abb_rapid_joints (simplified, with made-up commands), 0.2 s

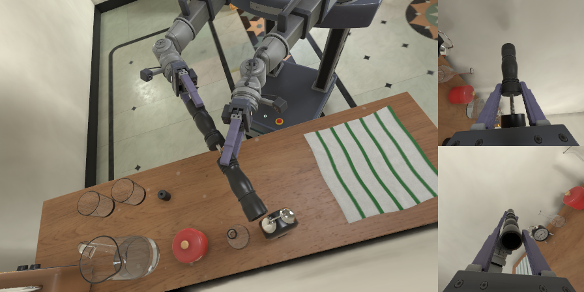R joints -1 71 75 90 -57 160, 723 43 295, 53 85 0, 29 -18 -94, 48. L joints -6 58 70 -90 -21 -1, 805 177 295, 96 26 0, 0 -1 100, 40. Torso joints 607. Camera 909 320 723, -27 -37 -89, -52 83 -20
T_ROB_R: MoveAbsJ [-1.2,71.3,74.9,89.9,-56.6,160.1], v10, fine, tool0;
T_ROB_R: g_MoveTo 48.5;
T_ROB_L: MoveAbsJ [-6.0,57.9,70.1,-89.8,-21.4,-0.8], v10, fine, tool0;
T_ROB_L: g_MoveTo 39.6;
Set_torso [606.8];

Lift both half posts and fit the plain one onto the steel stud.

T_ROB_R: MoveAbsJ [-1.4,71.4,74.8,89.9,-56.5,129.4], v10, fine, tool0;
T_ROB_L: g_MoveTo 30.0;
